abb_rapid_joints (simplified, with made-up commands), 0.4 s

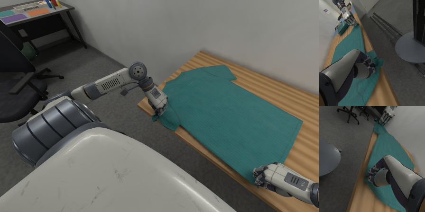R joints 8 68 -22 130 86 -63 -39, 356 -217 49, 3 0 -100, 18 98 1, 0, tips 14 37 125, 22 49 125, 6 51 125, -12 48 122, -28 49 109. L joints 0 58 -4 124 91 -83 -58, 356 261 53, 3 0 -100, 1 100 1, 0, tips 18 -47 123, 19 -62 125, 5 -47 126, -12 -49 122, -28 -51 109. Torso joints 658. Base. Head 39 54. Camera 107 46 560, 46 37 -81, 63 -78 0
T_ROB_R: MoveAbsJ [7.6,67.7,-21.6,130.4,85.9,-63.1,-39.2], v10, fine, tool0;
T_ROB_R: g_MoveTo 0.0;
T_ROB_R: Set_thumb [13.9,37.4,124.6];
T_ROB_R: Set_index [22.1,49.1,125.3];
T_ROB_R: Set_middle [5.6,51.1,125.1];
T_ROB_R: Set_ring [-12.4,47.6,122.0];
T_ROB_R: Set_little [-27.6,49.0,109.3];
T_ROB_L: MoveAbsJ [0.3,58.1,-4.0,124.2,91.3,-83.4,-57.6], v10, fine, tool0;
T_ROB_L: g_MoveTo 0.0;
T_ROB_L: Set_thumb [17.5,-46.5,123.1];
T_ROB_L: Set_index [19.0,-61.8,124.8];
T_ROB_L: Set_middle [4.7,-47.4,125.5];
T_ROB_L: Set_ring [-12.5,-48.9,121.7];
T_ROB_L: Set_little [-27.7,-50.9,109.4];
Set_torso [658.3];
Set_base [0.0,0.0,0.0];
Set_head [38.8,54.3];

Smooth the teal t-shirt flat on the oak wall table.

T_ROB_R: MoveAbsJ [7.6,69.1,-21.3,129.8,90.5,-65.5,-40.4], v40, fine, tool0;
T_ROB_R: Set_thumb [20.0,77.5,102.4];
T_ROB_R: Set_index [17.8,26.5,113.1];
T_ROB_R: Set_middle [5.0,40.9,119.3];
T_ROB_R: Set_ring [-12.4,48.4,122.0];
T_ROB_R: Set_little [-27.5,49.2,109.3];
T_ROB_L: MoveAbsJ [-0.5,59.3,-4.2,126.6,93.7,-85.1,-52.2], v80, fine, tool0;
T_ROB_L: Set_thumb [20.5,-79.4,103.2];
T_ROB_L: Set_index [19.5,-42.1,116.9];
T_ROB_L: Set_middle [5.1,-36.5,118.9];
T_ROB_L: Set_ring [-12.5,-48.8,121.7];
T_ROB_L: Set_little [-27.0,-51.5,109.4];
Set_base [0.0,-0.2,0.0];
